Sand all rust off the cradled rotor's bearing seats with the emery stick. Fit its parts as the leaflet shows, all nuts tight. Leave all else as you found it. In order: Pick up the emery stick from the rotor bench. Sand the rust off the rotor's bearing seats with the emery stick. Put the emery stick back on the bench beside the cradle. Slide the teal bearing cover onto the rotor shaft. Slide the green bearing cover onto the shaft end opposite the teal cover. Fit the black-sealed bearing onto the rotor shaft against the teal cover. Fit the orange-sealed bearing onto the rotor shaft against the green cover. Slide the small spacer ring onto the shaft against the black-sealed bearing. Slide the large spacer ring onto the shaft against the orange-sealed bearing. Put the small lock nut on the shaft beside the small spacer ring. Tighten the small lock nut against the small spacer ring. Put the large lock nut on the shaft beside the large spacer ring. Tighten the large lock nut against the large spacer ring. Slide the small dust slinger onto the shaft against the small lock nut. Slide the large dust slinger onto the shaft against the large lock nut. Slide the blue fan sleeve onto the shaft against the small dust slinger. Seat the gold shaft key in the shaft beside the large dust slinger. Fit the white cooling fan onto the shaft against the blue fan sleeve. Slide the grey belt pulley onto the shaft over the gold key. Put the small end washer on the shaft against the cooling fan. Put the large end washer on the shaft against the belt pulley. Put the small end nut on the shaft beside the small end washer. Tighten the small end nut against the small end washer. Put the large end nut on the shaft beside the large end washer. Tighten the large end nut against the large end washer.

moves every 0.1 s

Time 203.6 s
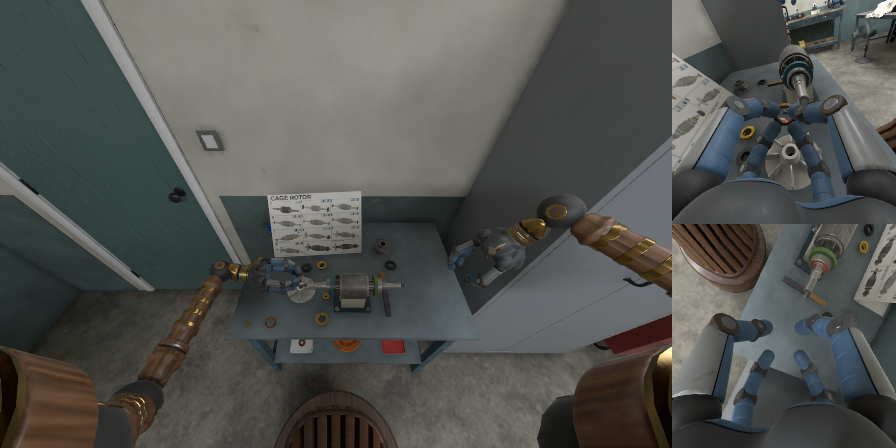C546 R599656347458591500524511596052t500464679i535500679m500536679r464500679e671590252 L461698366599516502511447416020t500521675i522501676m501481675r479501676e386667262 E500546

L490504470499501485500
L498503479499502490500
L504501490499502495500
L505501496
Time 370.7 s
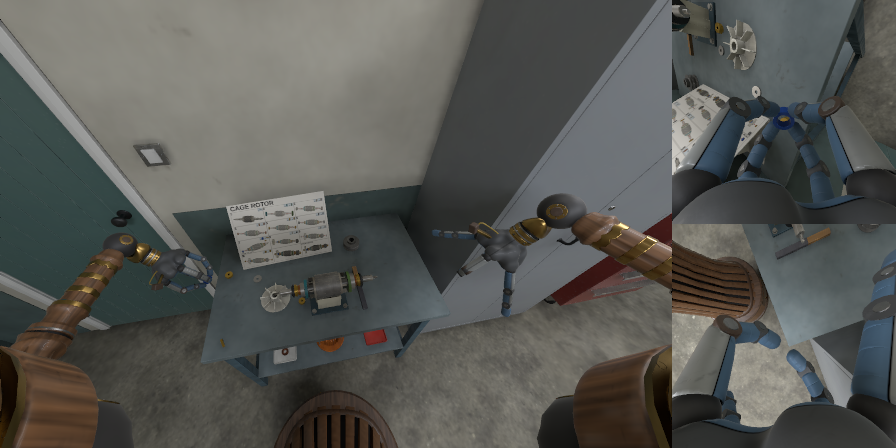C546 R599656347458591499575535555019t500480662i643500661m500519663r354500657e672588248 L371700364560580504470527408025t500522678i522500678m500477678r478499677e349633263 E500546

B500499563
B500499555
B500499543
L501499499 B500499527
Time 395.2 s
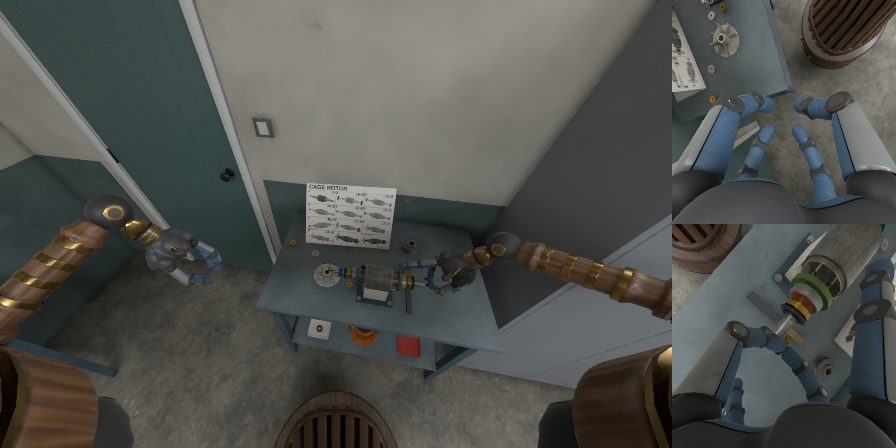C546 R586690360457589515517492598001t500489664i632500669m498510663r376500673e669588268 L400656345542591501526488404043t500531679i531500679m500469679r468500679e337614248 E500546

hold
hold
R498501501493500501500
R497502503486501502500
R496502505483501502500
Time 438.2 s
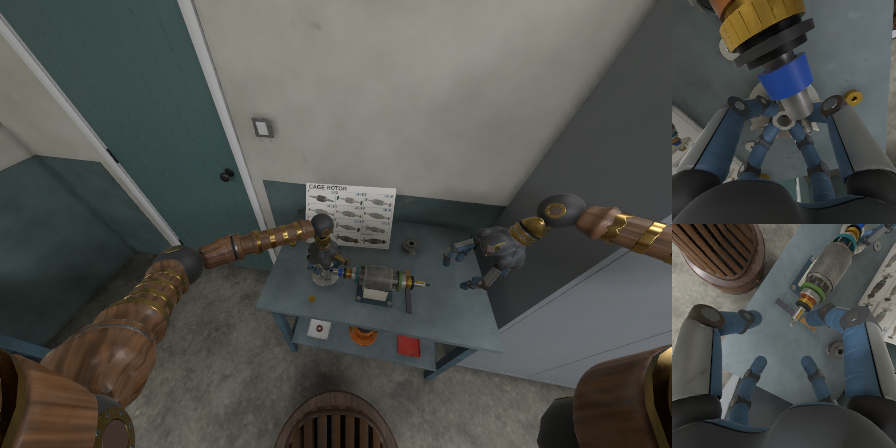C546 R599656347458591500527513595089t500445679i555500679m500554679r446500679e672565256 L487713383500600500520500402027t500524678i523500678m500477677r476500677e398627330 E500546

hold
hold
L490494505
L481489511e491490502
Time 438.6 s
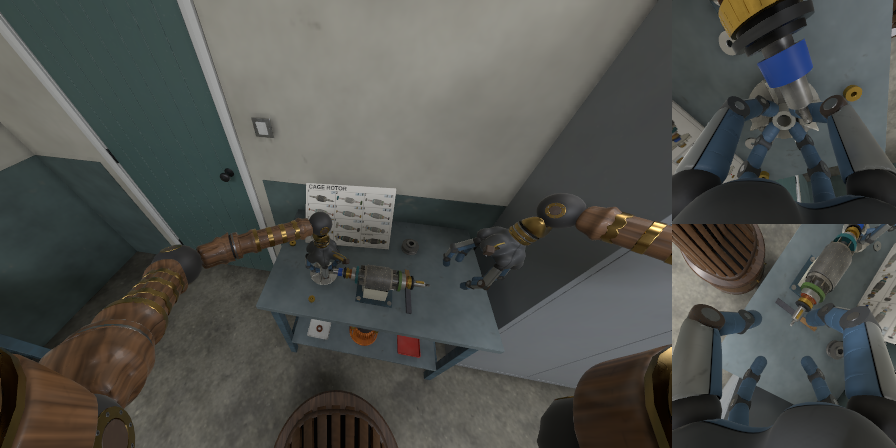C546 R598656347458591500527513595089t500445679i555500679m500554679r446500679e671565256 L484711385500600500520500402027t500524678i523500678m500477677r476500677e397626330 E500546

L477488513e488488501
L478488511500500499500
L485482506499500494500
L492478500498500489500
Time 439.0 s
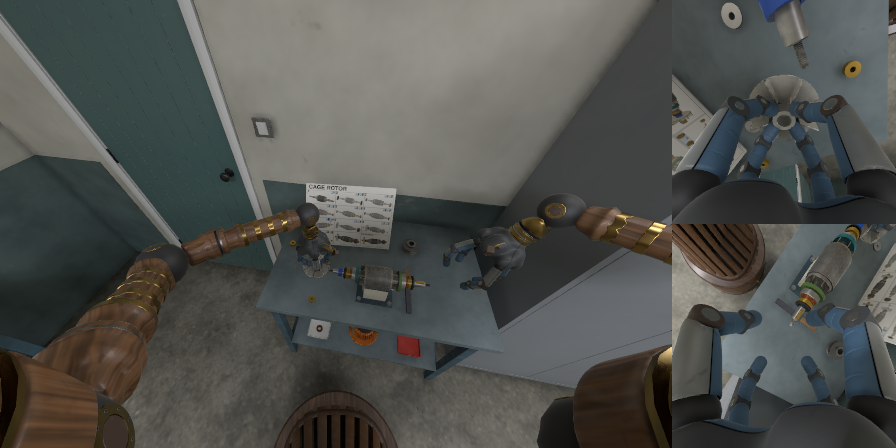C546 R599656347458591500527513595089t500445679i555500679m500554679r446500679e672565256 L477705388506600499520498402027t500524678i523500677m500477677r476500677e390623328 E500546

L495482496497500485500
L495488496497500483500
L494492496497500482500e481515476
L494494496496500481500e484516476
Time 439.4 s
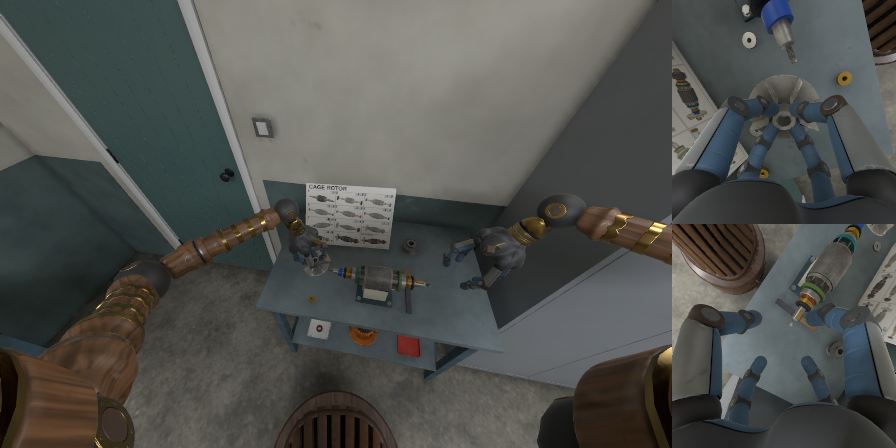C546 R599656347458591500527513595089t500445679i555500679m500554679r446500679e672565256 L476700387531595495518489402027t500524678i523500677m500477677r476500677e381628318 E500546

L495495495496500481500e488519475
L496496494497500481500e491522474
L497495493497499481500e494522474
L497496491496499481500
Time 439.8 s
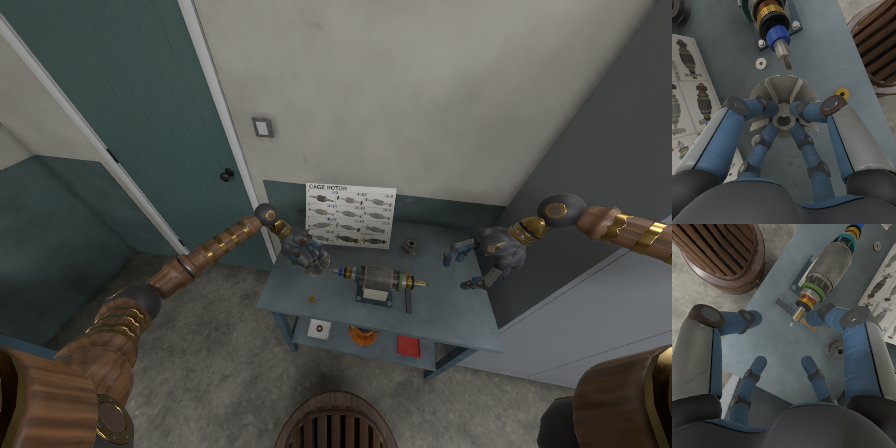C546 R599656347458591500527513595089t500445679i555500679m500554679r446500679e672566256 L476697385556582491514479403027t500524678i523500677m500477677r476500677e376637307 E500546

L497496491496500481500
L498498490496500482500
L500498489497500482500
L501499489497500481500
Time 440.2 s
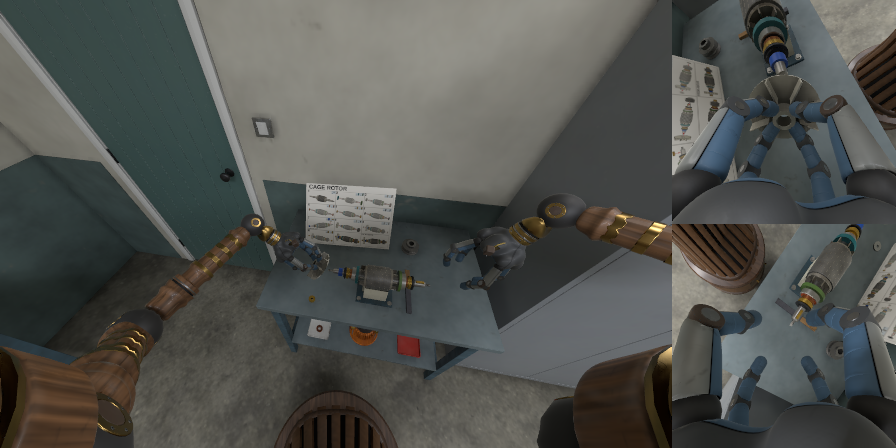C546 R599656347458591500527513595089t500445679i555500679m500554679r446500679e672565256 L477696381574566488509472404027t500524678i523500677m500477677r476500677e378647296 E500546

L501500489496500481500
L501501490496500482500e513518486
L501502492496500482500e515516490
L501503494497500481500e518515493
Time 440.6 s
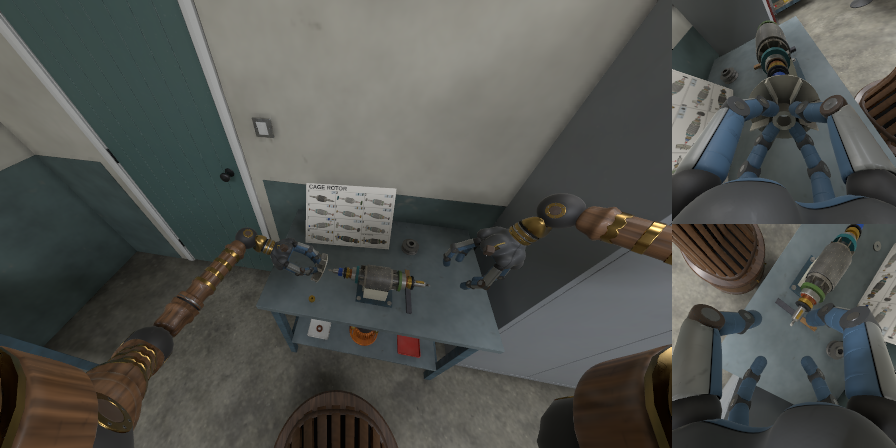C546 R599656347458591500527513595089t500445679i555500679m500554679r446500679e672565256 L478696377590542485500466406027t500524678i523500677m500477677r476500677e384656288 E500546

L502505495497500481500
L502506497497500482500
L504507497497500482500
L505507497497500483500
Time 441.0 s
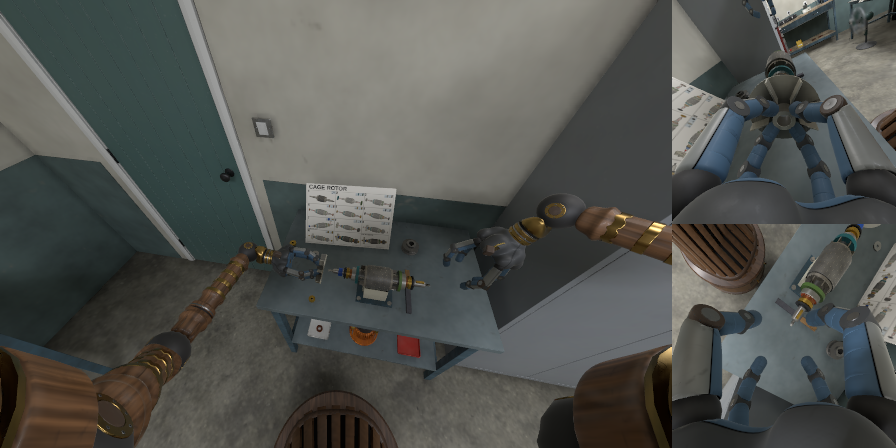C546 R599656347458591500527513595089t500445679i555500679m500554679r446500679e672566256 L480698376598511484489463408027t500524678i523500677m500477677r476500677e393662287 E500546

L506506497497500487500
L506503497498500492500
hold
L501500499500500499500
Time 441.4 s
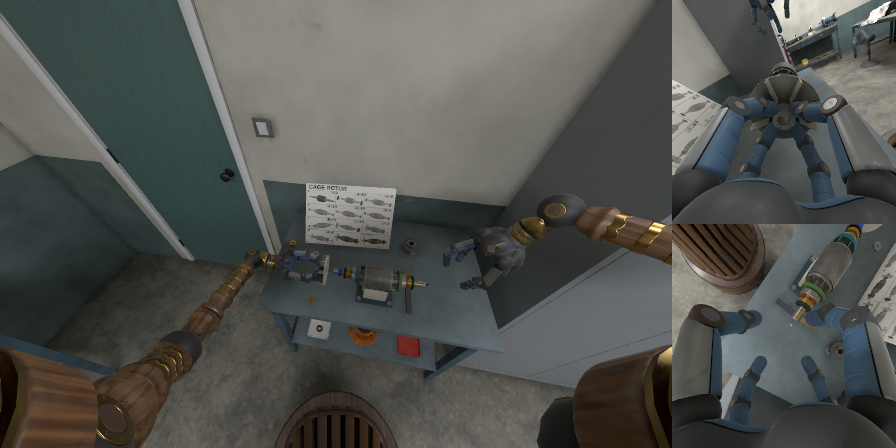C546 R599656347458591500527513595089t500445679i555500679m500554679r446500679e672565256 L482699375599500484485463408027t500524678i523500677m500477677r476500677e398664289 E500546

L499499499i479501489r521499489
L499499499
hold
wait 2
L510499497
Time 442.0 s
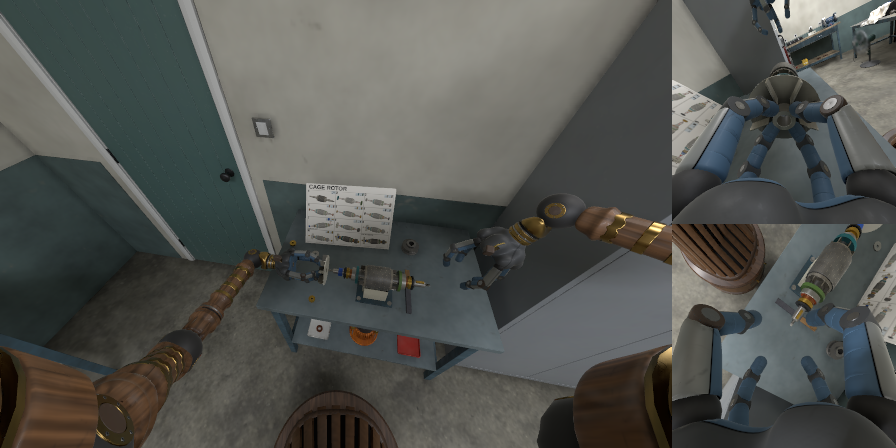C546 R599656347458591500527513595089t500445679i555500679m500554679r446500679e672566256 L482699375599500484485463408027t500524678i523500678m500477677r476500678e399664289 E500546

L519499496
L516499496
L508499497e501499503
L504499498e499499503
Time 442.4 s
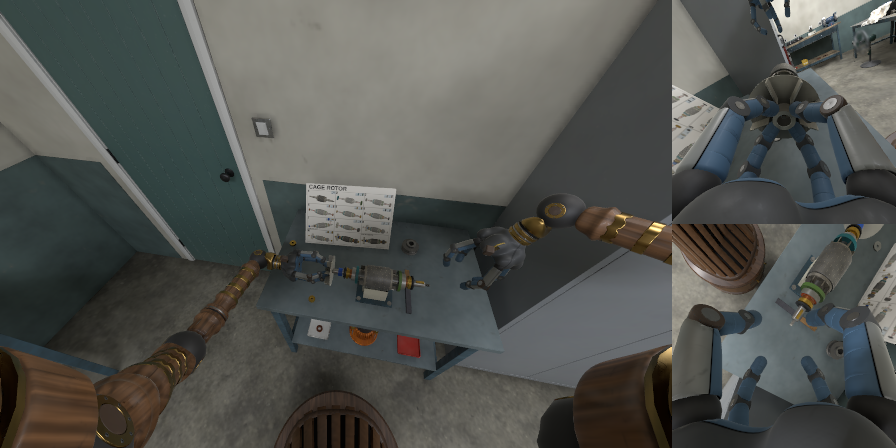C546 R599656347458591500527513595089t500445679i555500679m500554679r446500679e672566256 L489699375599500484485463408027t500524678i523500678m500477677r476500678e400665289 E500546

L503499498
hold
hold
hold
L504499498
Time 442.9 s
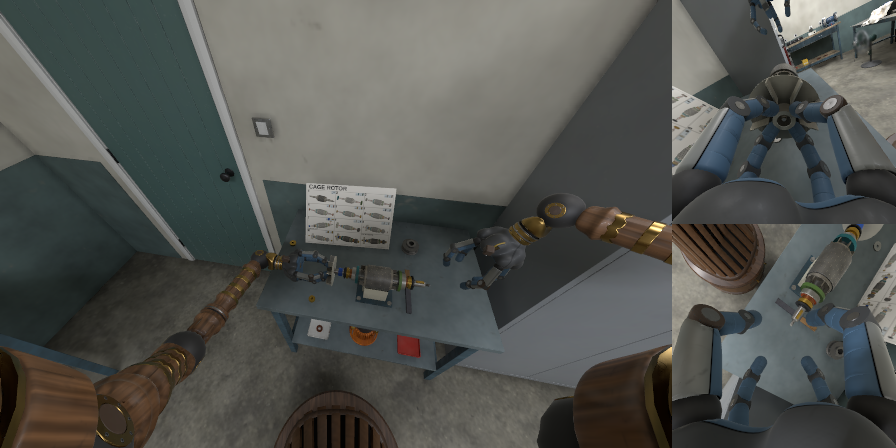C546 R599656347458591500527513595089t500445679i555500679m500554679r446500679e672565256 L490699374599500484485463408027t500524678i523500678m500477677r476500678e400665289 E500546

L508499497
L510499497
L510499497
L508500497
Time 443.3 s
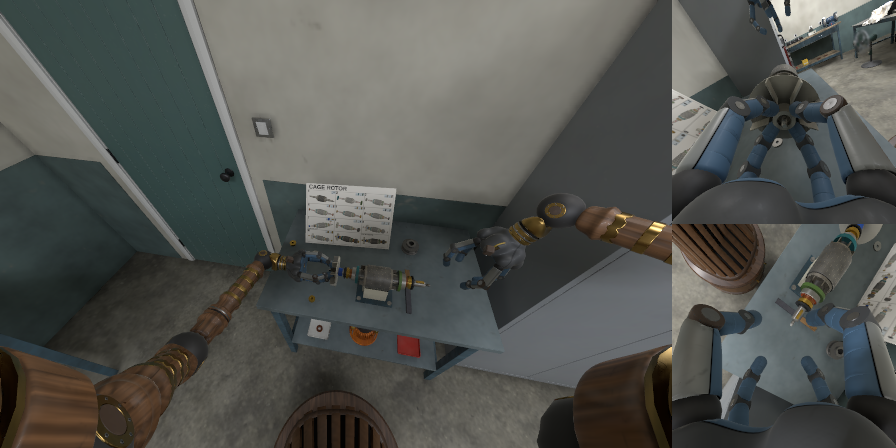C546 R599656347458591500527513595089t500445679i555500679m500554679r446500679e672565256 L494699374599500484485463408027t500524678i523500678m500477677r476500678e402666288 E500546

L506500497
L503499498
hold
hold
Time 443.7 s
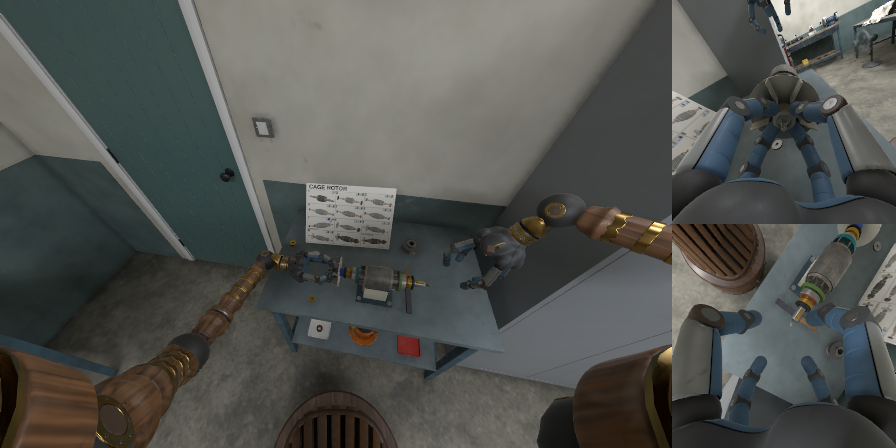C546 R599656347458591500527513595089t500445679i555500679m500554679r446500679e672565256 L496699373599500484485463408027t500524678i523500678m500477677r477500678e403666288 E500546

hold
R498505509501499498500 Lt500492496i489501495m500510495r511500495
R496512521501497497500 Lt500501500i499500500m500501500r501500500
R494519534501496495500 L500499499i501500500m500499500r499500500
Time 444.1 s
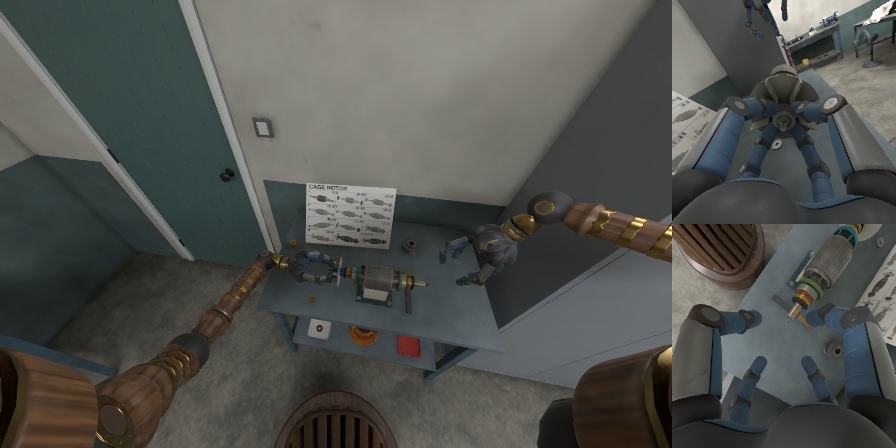C546 R598660354460592499525512596089t500445679i555500679m500554679r446500679e671567262 L496699374599500484485463408029t500525678i524500678m500476678r476500678e403666288 E500546

R494524541502495493500e489508552 L499499499t500502500i502500500m500499500r499500500
R494525544503495492500e485506555 L496499500t500502500i502500500m500498500r498500500e498497504
R493524544503495492500e483507555 L492499500t500503500i503500500m500497500r497500500
R493525543503495492500e479509553 L486499501t500504500i504500500m500496500r496500500e499496503
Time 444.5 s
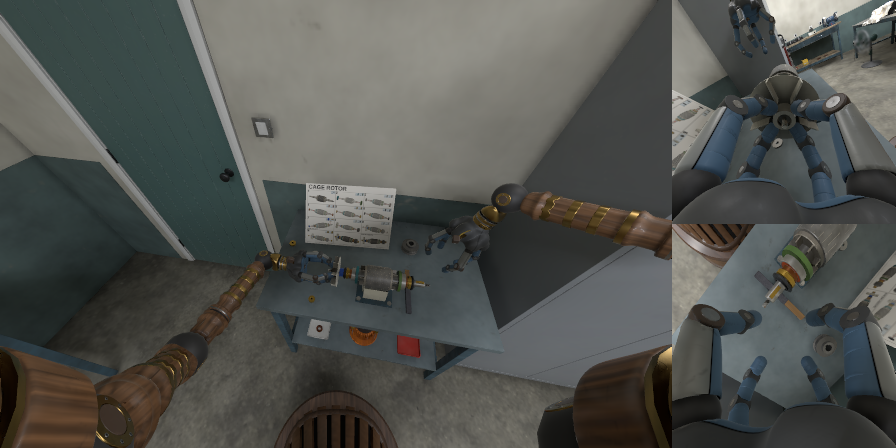C546 R596672373470595499518507598089t500445679i555500679m500554679r446500679e665571284 L493699374599500484485463408034t500527678i527500678m500474678r473500678e402666288 E500546

R493525544503495491500e477511552 L480499501t500503500e494496503
R493525544503495491500e474512551 L472494499500500503500t500508500i509500500m500491500r491500500e484494498
R492524545502495491500e471512549 L465488496500500507500t500512501i513500501m500487501r487500501e479495490
R492524545502495492500e468513548 L459482491500499511500t500516501i517500501m500483501r483500501e477498480
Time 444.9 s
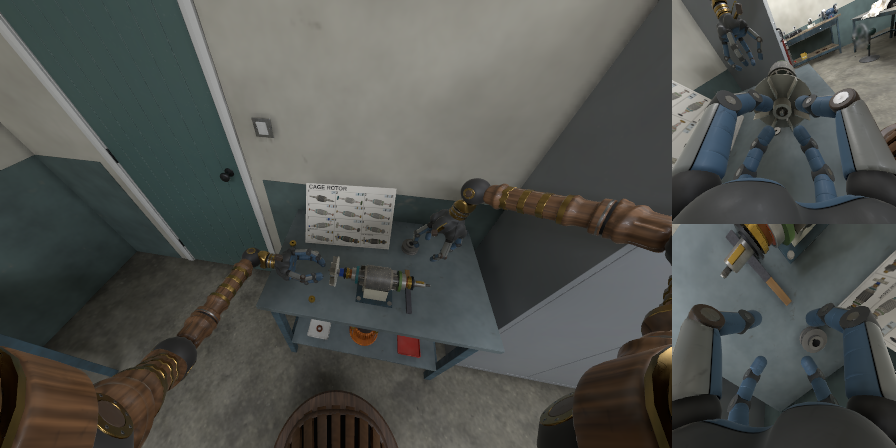C546 R593683393482598498510504599089t500445679i555500679m500554679r446500679e654576305 L481696373599507485489461408056t500538679i537500678m500463678r463500678e396665284 E500546

R493524544502495492500e465514546 L456477486500499514500t500517501i518500501m500481501r482500501e472496476
R494523544503495491500e462515544 L455474484500499516500t500518500i519500500m500481500r481500500e467492477
R494523545503496491500e458516543 L456474484500499517500t500518500i519500500m500481500r481500500e465487481
R493526545502496492500e455519541 L457475484500498517500t500513500i515500500m500486500r485500500e465484484
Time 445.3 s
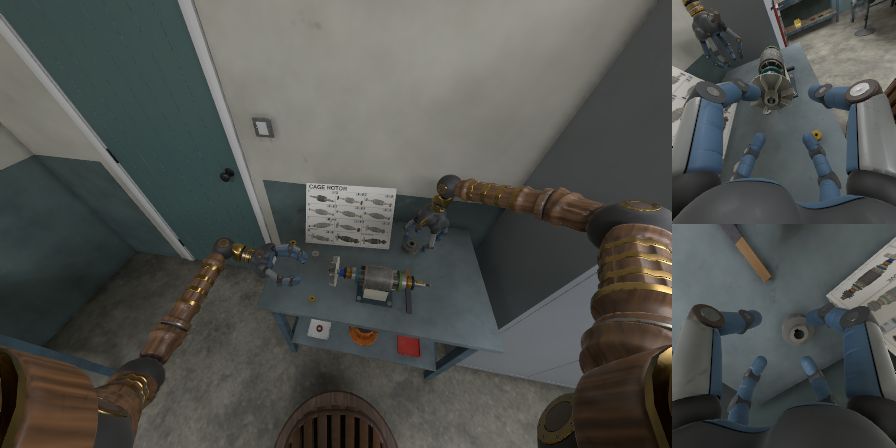C546 R592693410491600499504501600089t500445679i555500679m500554679r446500679e639582323 L464687368595528488500460408096t500559679i557500679m500443679r443500679e383663272 E500546

R494528541502496492500e453522538 L456475484500498517500
R496525528502497494500e464520525 L456475484500499516500i504500500
R498519514502498496500e477516514 L456475484500499516500
R500510505e487509508 L457476483501499516500
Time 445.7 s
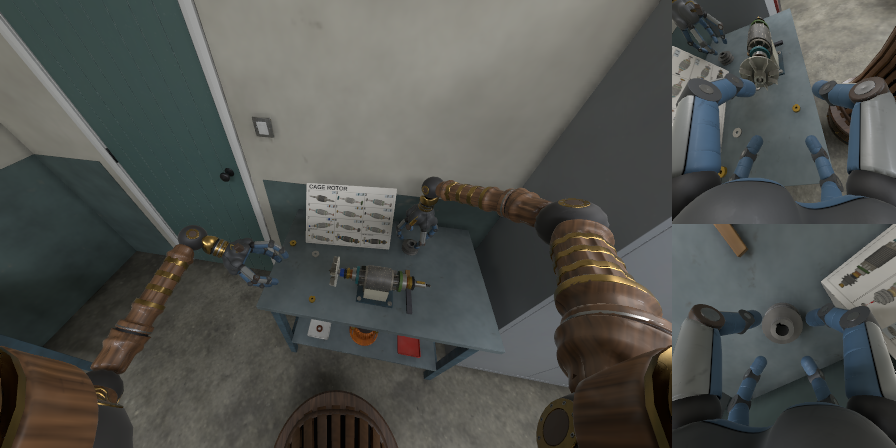C546 R590704423499600499499501600090t500445678i555500679m500554679r446500679e624590333 L445678361585551492514462409111t500565679i566500679m500435679r434500679e369654263 E500546

L457477483501499516500
L457477484501499516500
L457477485501498516500
L457477485501498517500
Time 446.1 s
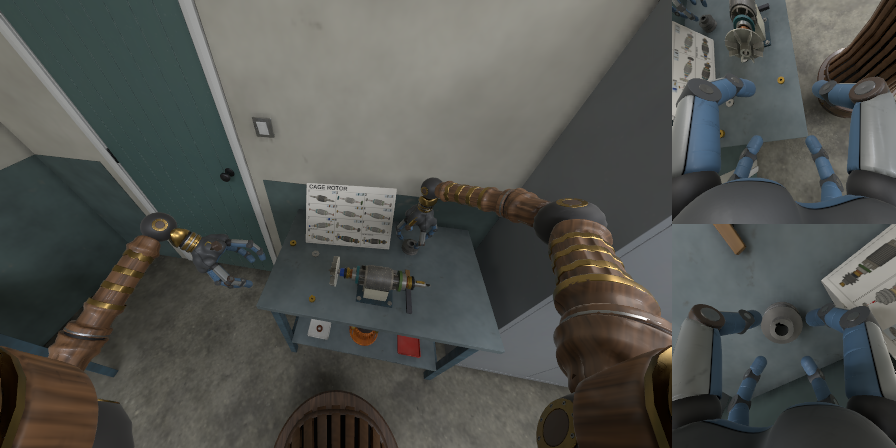C546 R590705424500600500499500600090t500445678i555500679m500554679r446500679e624590334 L423667353568573496528470409111t500565679i566500679m500435679r434500679e356643257 E500546

L457477484502498517500e473467491
L458477483502498517500e474466490
L460478483501498516500e478469490
L468482486500499513500e483474494
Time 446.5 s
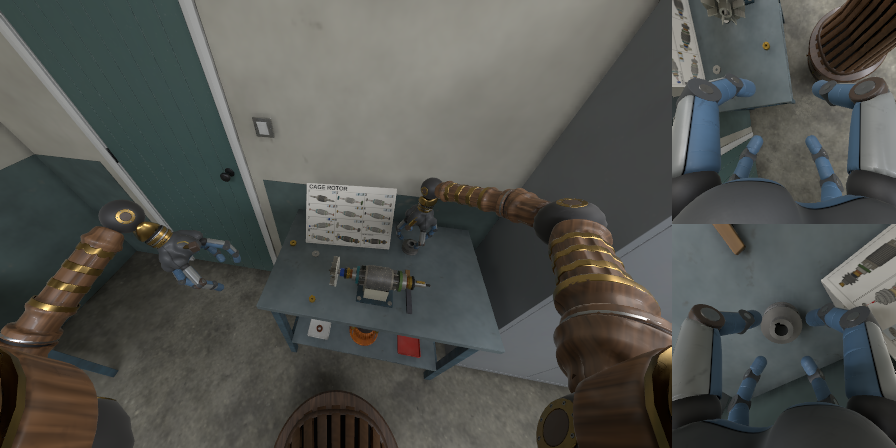C546 R590705424500600500499500600090t500445678i555500679m500554679r446500679e624590334 L404659347548588500537480409111t500565679i566500679m500435679r434500679e346630251 E500546

L477487490500499509500
R501500499 L488493495500500505500
L497497498500500502500
hold
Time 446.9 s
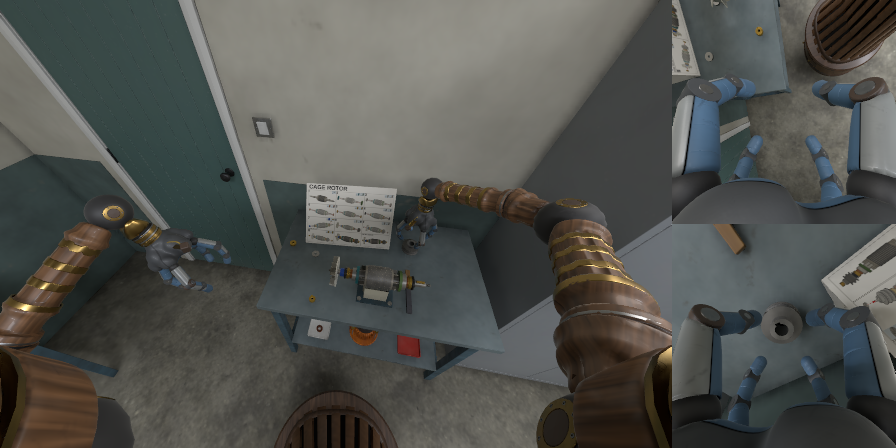C546 R590705424500600500499500600090t500445678i555500679m500554679r446500679e624590334 L400656345542591501539483410111t500565679i566500679m500435679r434500679e343625249 E500546

hold
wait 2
R501499499 L502499498
hold
R501499499
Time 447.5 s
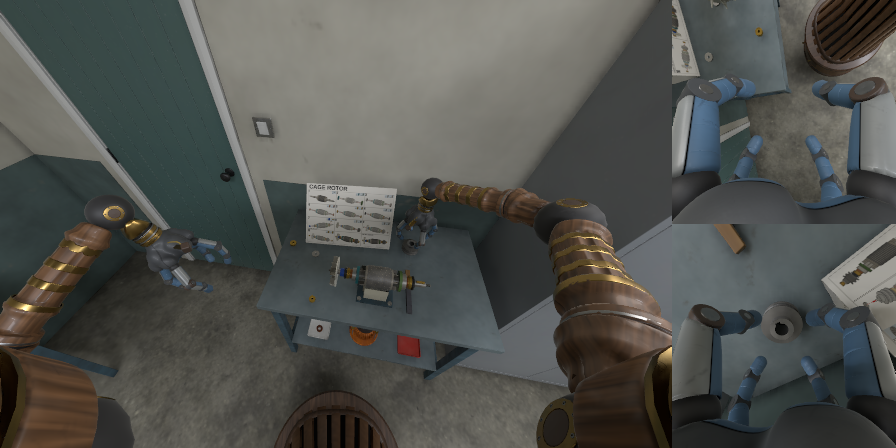C546 R591705424500600500499500600090t500445678i555500679m500554679r446500679e624590334 L400656345542591501539482410111t500565679i566500679m500435679r434500679e343625249 E500546

hold
hold
R502513497
R503527497
R503533497
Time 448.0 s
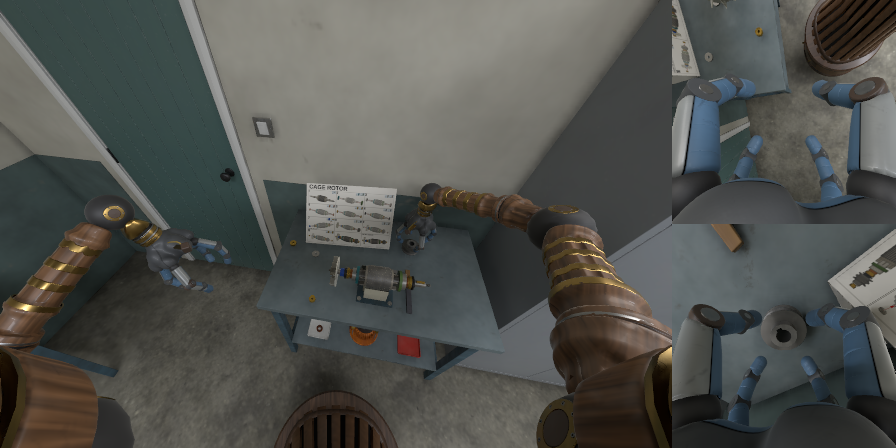C546 R591711424500600500499500600090t500445678i555500679m500554679r446500679e623594334 L400656345542591501539482410111t500565679i566500679m500435679r434500679e343625249 E500546

R502530498
R501520498e489514503
R501509498e493505503
hold
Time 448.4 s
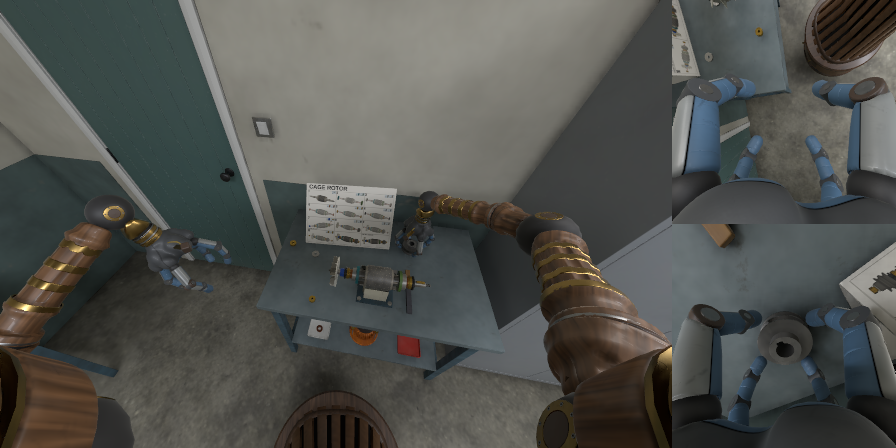C546 R592720423500600500499500600090t500445678i555500679m500554679r446500679e619600334 L400656345542591501539482410111t500565679i566500679m500435679r434500679e343625248 E500546

hold
hold
Rt500502500i497500500m500497500r503500500
Rt500508500i491500500m500491500r509500500
Rt500511500i488500500m500488500r512500500
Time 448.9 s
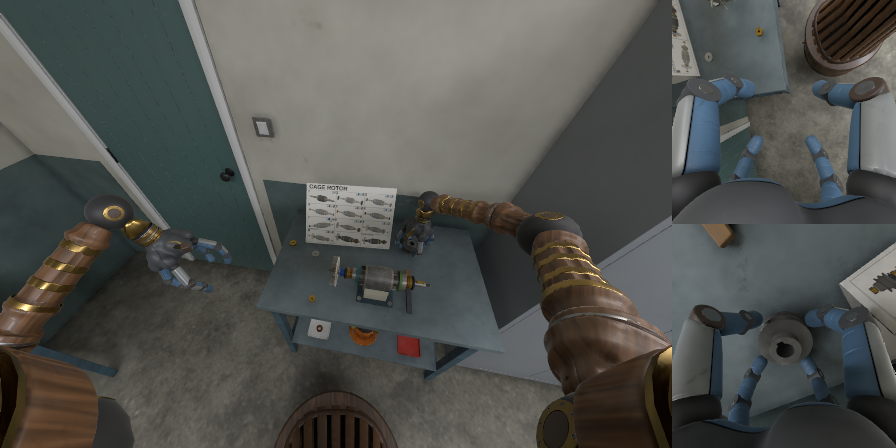C546 R592720423500600500499500600084t500448679i552500679m500551679r448500679e620600334 L400656345542591501539482410111t500565679i566500679m500435679r434500679e343625249 E500546

R500499499t500511500i489500500m500489500r511500500
Rt500502499i493500498m500494498r506500498
Rt500509496i482500493m500482493r516500493
Rt500517492i470501486m500471486r528500487
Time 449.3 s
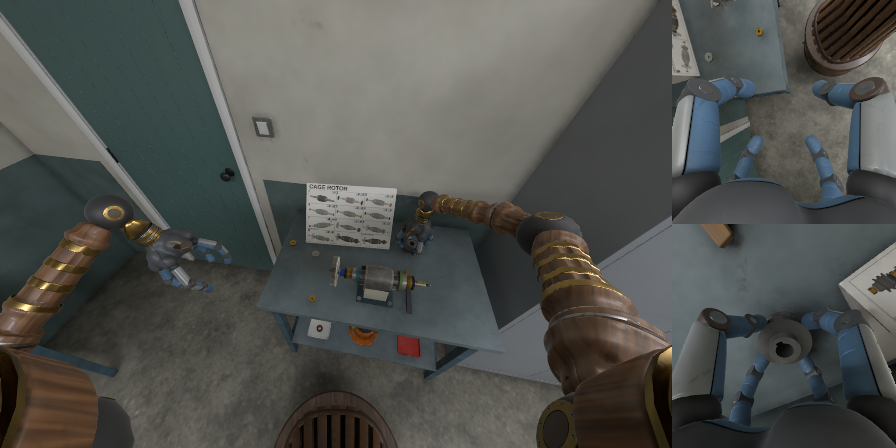C546 R592720423500600500499500600072t500454678i547499679m500546679r455500679e619600335 L400656345542591501539482410111t500565679i566500679m500435679r434500679e343625249 E500546

Rt500518492i469501486m501470486r529500487
R501498499500501500500m501471487
R501496499
R500494499r528501488
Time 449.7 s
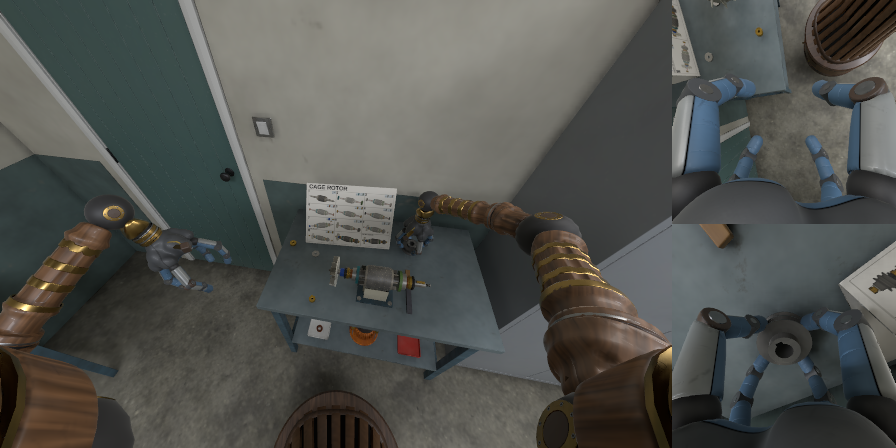C546 R592720423500600500500500600070t500455677i546499679m499545678r456499678e619600334 L400656345542591501539482410111t500565679i566500679m500435679r434500679e343625248 E500546

R500490499
R501485499
R501482499
R500479499
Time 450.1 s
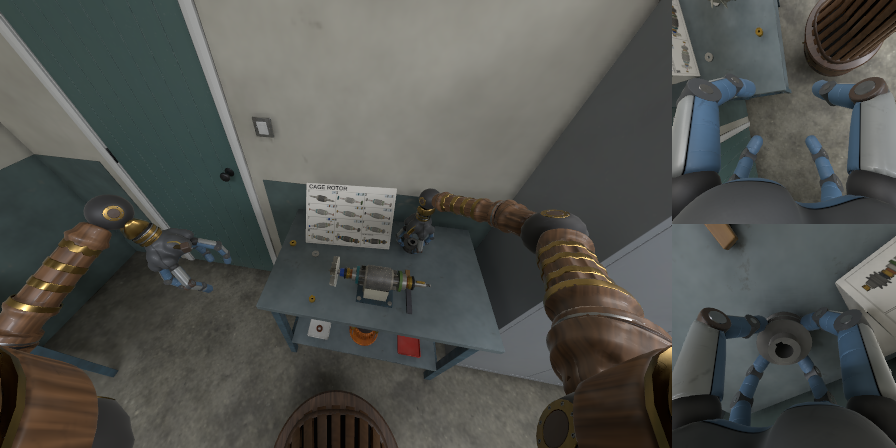C546 R591716423500600500500500600070t500455677i546499679m499545678r456499678e621598334 L400656344542591501539482410111t500565679i566500679m500435679r434500679e343625248 E500546

R500484499
hold
hold
Ri470500487m502472488r528502488
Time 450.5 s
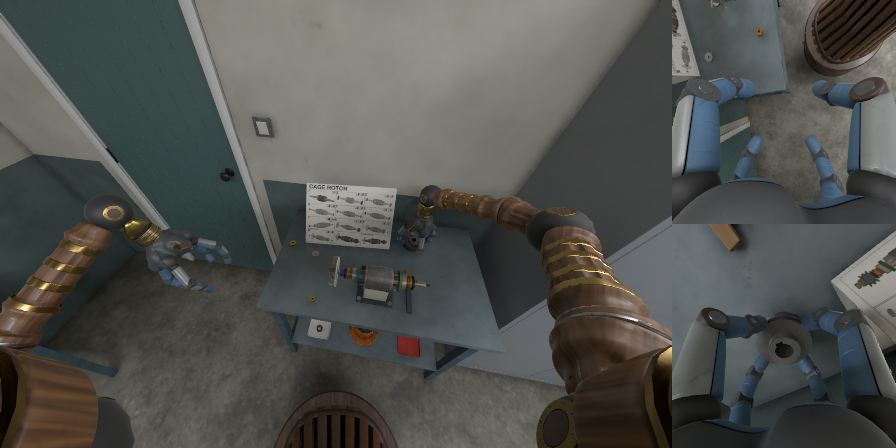C546 R591713423500600500500500600070t500455677i546499679m499545678r456499678e622596334 L400656345542591501539482410111t500565679i566500679m500435679r434500679e343625248 E500546

R501495498500500501500
R501487495499502503500
R501479491497504505500
R502476485495507509500e511495494 L501499498
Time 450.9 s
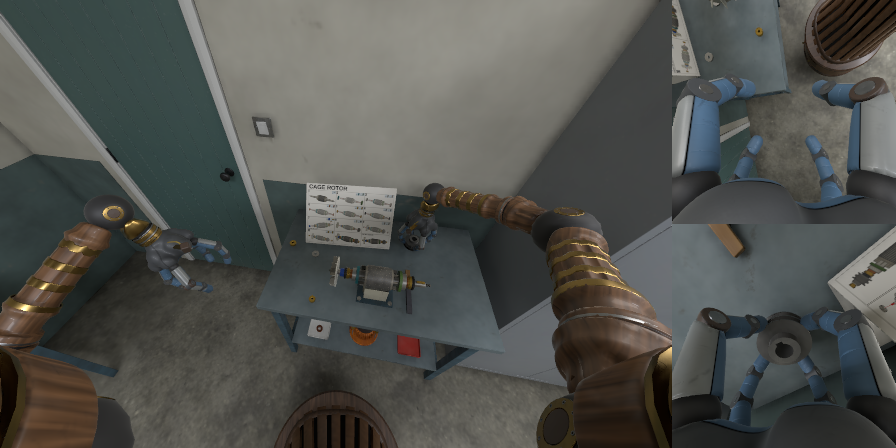C546 R591709421496600498503502600070t500455677i546499679m499545678r456499678e625595332 L400656344542591501539482410111t500565679i566500679m500435679r434500679e343625248 E500546

R503477482493510512500e513499490
R504479481492511513500e512504490
R502482480491510513500e510507490
R503483480491510513500e509509491
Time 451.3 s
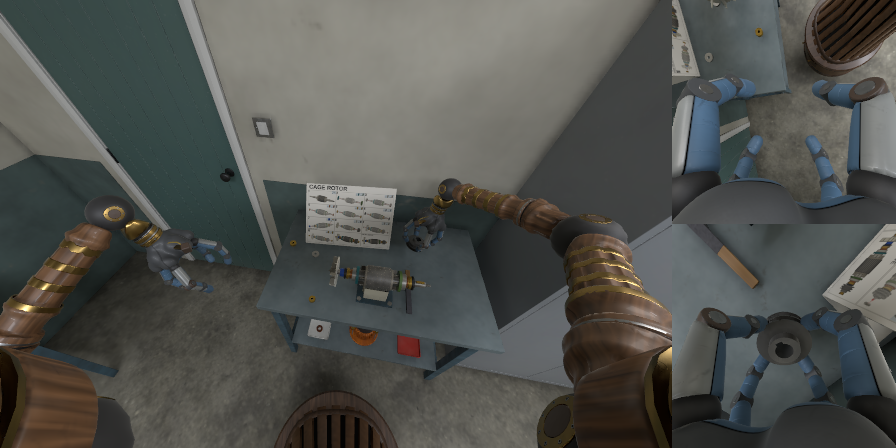C546 R592701413478597489516515597070t500455677i546499679m499545678r456499678e632595326 L400657345542591501539482410111t500565679i566500679m500435679r434500679e343625248 E500546

R502484480490511513500e507509491
R503484479490511513500e507509492
R503485478490511513500e508510489
R503486477490511513500e509511487
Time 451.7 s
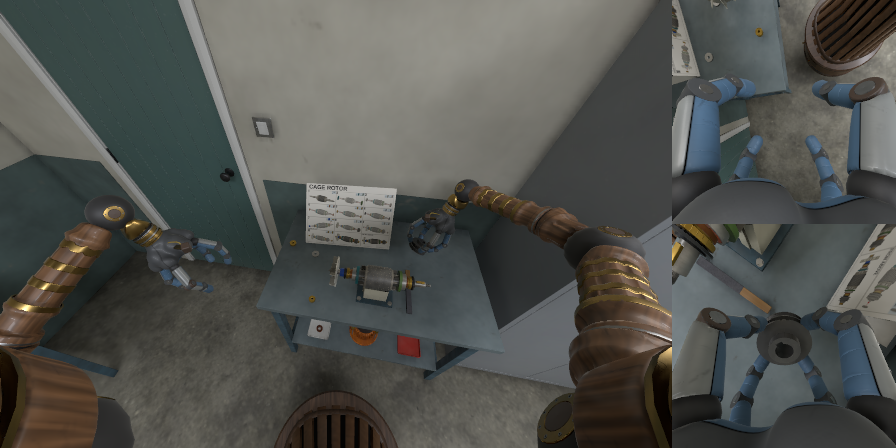C546 R592696406460590481526531591070t500455677i546499679m499545678r456500678e638598320 L400657345542591501539482410111t500565679i566500679m500435679r434500679e343625248 E500546

R504487476490510512500e509512486
R504488476491510512500e510512484
R504488476491511513500e511513481
R504489474491511513500m503471487r528502487e511516480
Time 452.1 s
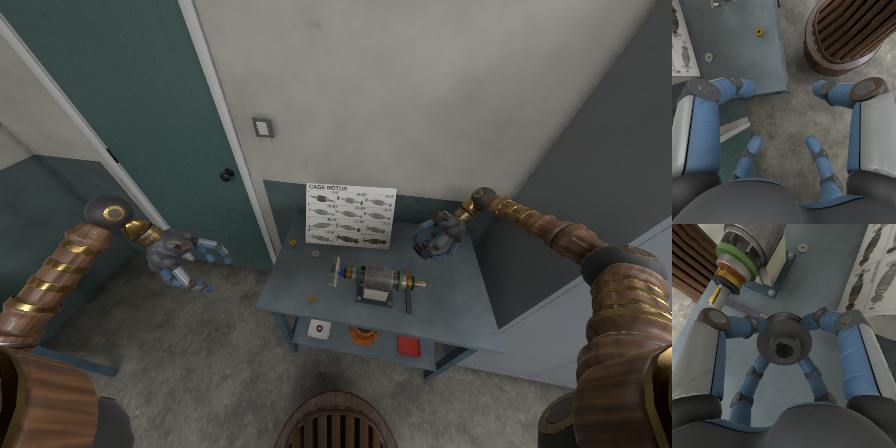C546 R593691394439576478534550579070t500455677i546500679m499545678r456500678e644603311 L400656345542591501539482410111t500565679i566500679m500435679r434500679e342625248 E500546

R505490473491511513500e512516476
R505491472491511513500e511517474
R506492472492511513500e511517472
R506494473492511513500e509518471
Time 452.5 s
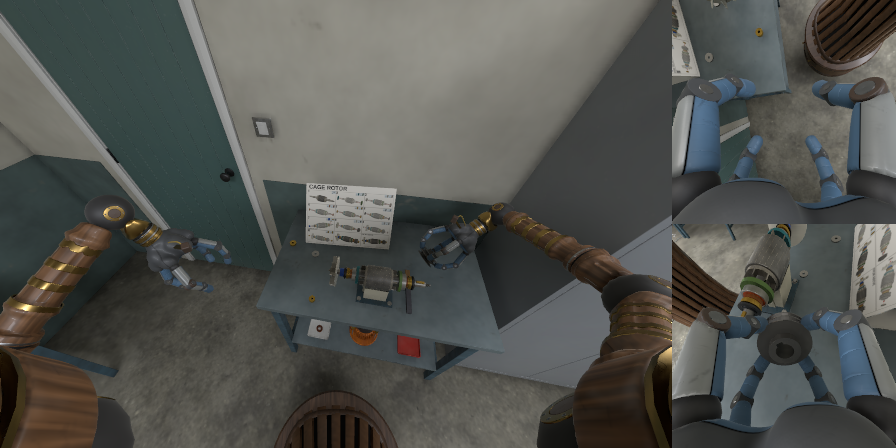C546 R594687383423561481536566565070t500456677i546500679m500545678r456500678e651610298 L400656345542591501539482410111t500565679i566500679m500435679r434500679e342625249 E500546

R506496473492511513500e507520471
R505499474492511513500e505522471
R505501475492511513500e502523471
R505505476492511513500e499524472
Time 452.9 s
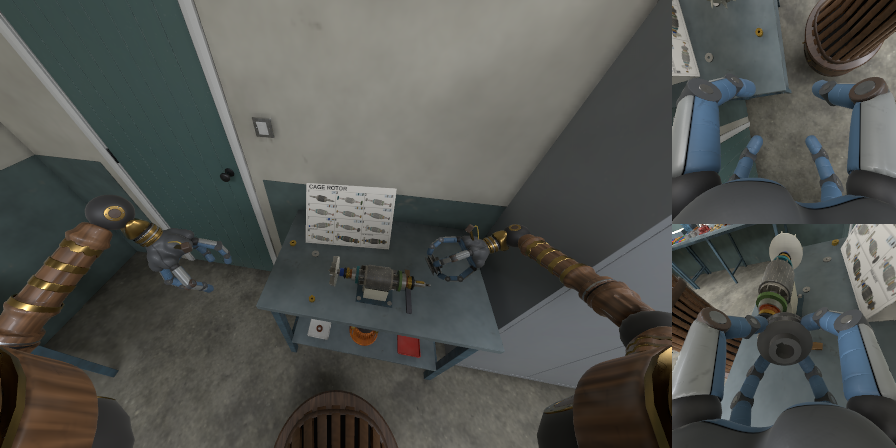C546 R596687373410543489532580550070t500456677i546500679m500546678r456501678e654619283 L400656345542591501539482410111t500565679i566500679m500435679r434500679e342625249 E500546

R505507476492511513500e497525472
R505511477493511513500e495527474
R505513479493511514500
R504514481493511514500e483536475
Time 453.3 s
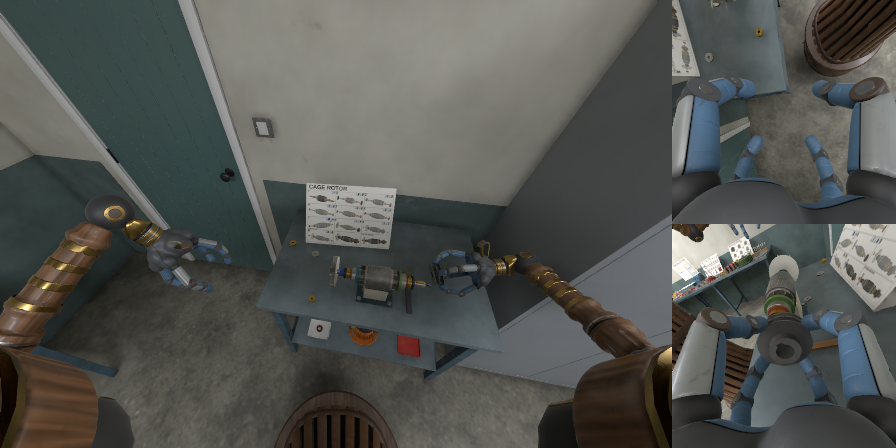C546 R599691364403524502523591536070t500456677i546500679m500546678r456501678e653630269 L400656345542591501539482410111t500565679i566500679m500435679r434500679e342625249 E500546

R503515482493510514500e479537477
R501516481493509514500t500516494i469500486m502469487r528501488
R500515483494508514500
R498510488496505510500
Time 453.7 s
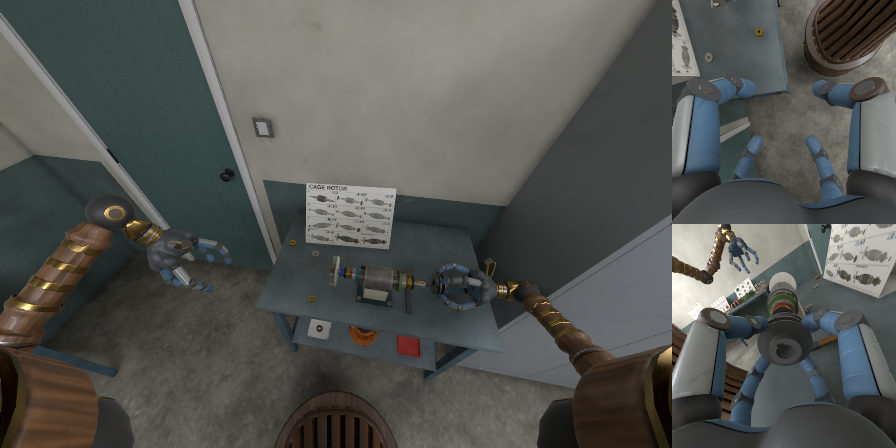C546 R600698357401504514508597523070t500456677i546500678m500546678r456501678e644644259 L400656345542591501539482410111t500565679i566500679m500435679r434500679e342625249 E500546

R496505494497502505500e489513499
R497500498499500502500
hold
hold
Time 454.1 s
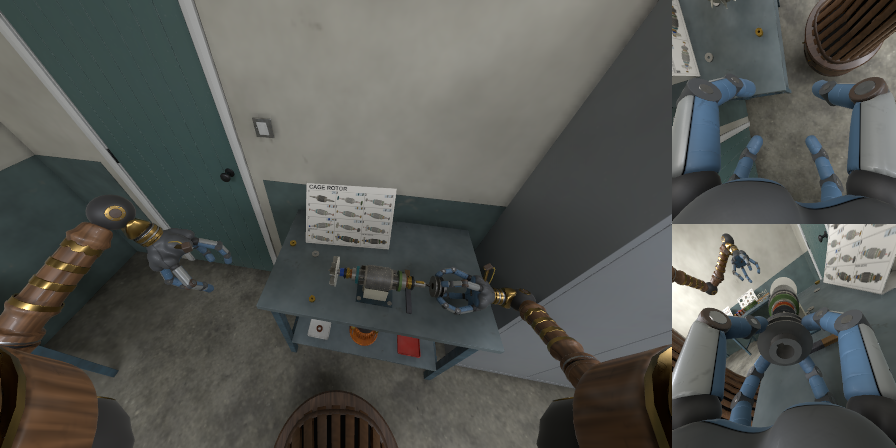C546 R599700356401500516503598521070t500457677i546500678m500546678r456501678e641648258 L400657345542591501539482410111t500565679i566500679m500435679r434500679e342625249 E500546

hold
hold
R489497500502500501500
R479496501503500501500
R481496501502500500500
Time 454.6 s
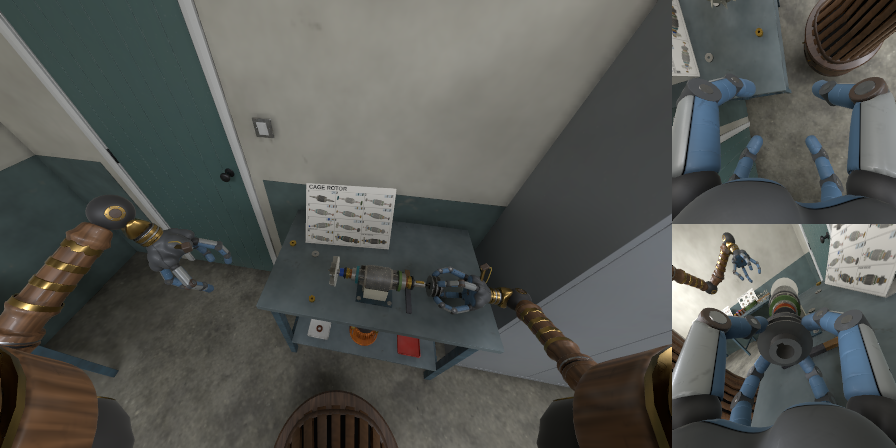C546 R596700356401499516503597522070t500457677i546500678m500546678r456501678e640649257 L400656345542591501539482410111t500565679i566500679m500435679r434500679e342625249 E500546

R490497500
R494498499
R495498499
R496498500
